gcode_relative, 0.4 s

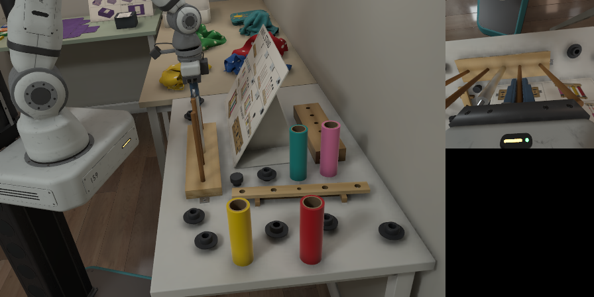R 324 261 158, 1 1 -100, -35 94 0, 11. Camera 734 -673 623, -30 80 -53, 95 29 -9

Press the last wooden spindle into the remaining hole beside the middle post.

G91 G1 X0.4 Y0.3 Z-9.7 A0.0 B0.0 C0.0 S0.0
